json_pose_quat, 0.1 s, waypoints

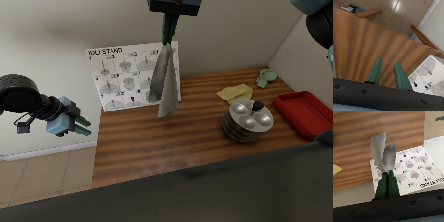R 526 -89 390, 15 14 -98, 0 99 14, 2. L 441 226 144, 5 -26 -97, 99 16 1, 29. Base. Camera 156 -14 563, 58 -12 -80, -20 -98 0
{"right": {"position": [0.526, -0.089, 0.390], "rotation": [0.074, 0.003, 0.995, 0.072], "gripper": 0.002}, "left": {"position": [0.441, 0.226, 0.144], "rotation": [0.103, 0.643, 0.755, -0.082], "gripper": 0.029}, "base": [0.000, 0.000, 0.000]}

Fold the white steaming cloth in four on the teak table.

{"right": {"rotation": [0.077, 0.003, 0.994, 0.074], "gripper": 0.006}, "left": {"position": [0.442, 0.226, 0.143], "rotation": [0.100, 0.642, 0.755, -0.082]}}
